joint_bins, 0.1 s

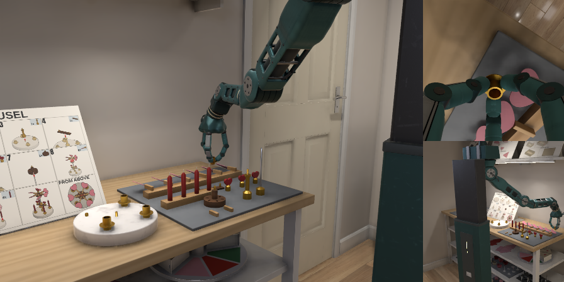R joints 34 44 46 17 -53 153, 582 -309 858, 0 0 -100, -97 22 0, 16, tips 0 -14 152, 16 9 153, -15 8 153. Torso joints 712. Base. Camera -190 739 1162, 59 -79 -18, -80 -60 0

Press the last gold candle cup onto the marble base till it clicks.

128 128 129 128 128 128 2 128 128 128 128 128 128 128 128 128 128 128 128 128
